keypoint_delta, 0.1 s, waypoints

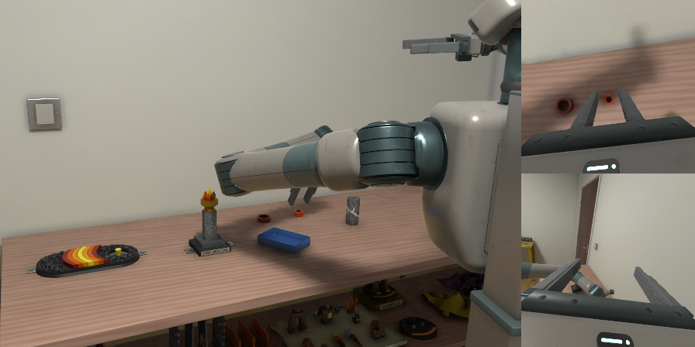R 412 9 1440, -99 7 12, 11 -8 99, 128. L 134 498 1579, -23 85 48, 90 0 43, 47. Base. Camera 552, 0 25 97, 100 -2 0

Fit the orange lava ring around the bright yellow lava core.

R500500500500500500500500500 L501501500501501500500501500 B500501500
